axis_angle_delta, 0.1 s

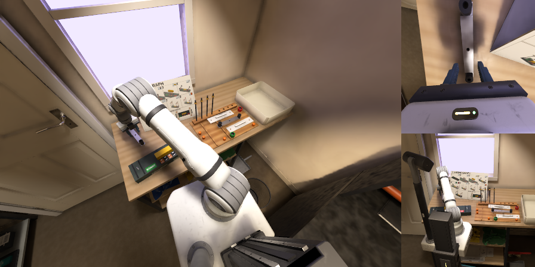R 644 320 70, 1 3 -100, 40 -92 -2, 45. Base. Head -23 54. Camera -9 122 776, 54 -23 -81, -39 -92 0

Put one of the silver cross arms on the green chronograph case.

position: 0.1 0.1 -1.1; rotation: -0.56 0.24 -0.80 2.8
base: 0.0 0.0 0.0
